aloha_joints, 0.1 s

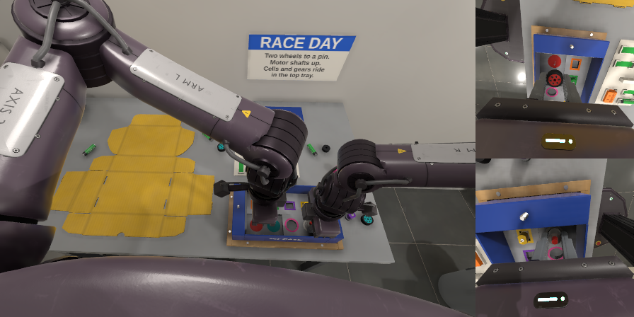R joints 93 46 -123 126 -63 -16 71, 324 -172 35, 0 0 -100, -100 -9 0, 22. L joints 101 6 -108 116 -70 3 113, 312 -24 115, 0 0 -100, 100 9 0, 29. Torso joints 723. Base. Head 7 57. Camera 125 7 641, 54 7 -84, 12 -99 0
[1.764, 0.113, -1.886, 2.025, -1.227, 0.048, 1.978, 0.27, 1.628, 0.800, -2.139, 2.202, -1.106, -0.271, 1.234, 0.20, 0.723, 0.000, 0.000, 0.000, 0.121, 0.994]

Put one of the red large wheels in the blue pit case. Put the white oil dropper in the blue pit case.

[1.764, 0.113, -1.886, 2.025, -1.227, 0.048, 1.978, 0.00, 1.628, 0.800, -2.139, 2.202, -1.106, -0.271, 1.235, 0.17, 0.723, 0.000, 0.000, 0.000, 0.120, 0.994]
